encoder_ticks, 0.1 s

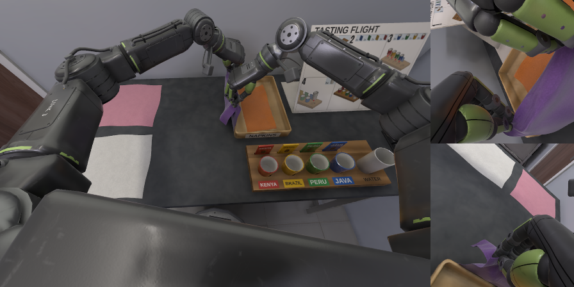R joints 81 23 -79 81 108 -71 -50, 484 3 137, 1 0 -100, -21 98 0, 0, tips 14 55 118, 21 58 126, 3 57 125, -13 53 122, -28 54 109. L joints 80 25 -77 73 79 -51 -40, 647 50 136, 44 10 -89, -22 98 0, 0, tips 14 -44 125, 24 -50 125, 4 -50 127, -13 -47 121, -28 -49 109. Torso joints 437. Base. Head 10 60. Camera 90 12 539, 49 9 -87, 17 -98 0
2974,2313,1153,2966,3275,1241,1484,0,14,55,118,21,58,126,3,57,125,-13,53,122,-28,54,109,2955,2329,1172,2875,2943,1470,1589,0,14,-44,125,24,-50,125,4,-50,127,-13,-47,121,-28,-49,109,437,0,0,2048,2162,2731

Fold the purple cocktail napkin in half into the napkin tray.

2977,2333,1141,2966,3291,1244,1461,0,20,75,105,20,36,116,4,48,120,-13,52,122,-28,55,109,2953,2303,1167,2854,2933,1477,1595,1,17,-67,116,20,-37,120,4,-43,123,-13,-47,121,-28,-50,109,438,0,0,2048,2161,2731
